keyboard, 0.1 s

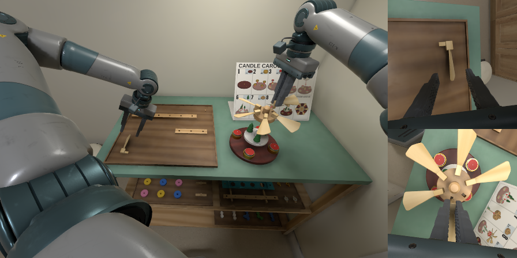R 311 325 497, 0 100 0, -23 0 97, 11. L -282 483 502, -47 88 -2, -88 -47 -3, 55. Base. Head 40 43. Camera 567, 0 68 73, 100 0 0

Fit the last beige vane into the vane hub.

R> f1 e1 x11 L> a3 f1 s1 l2 x13
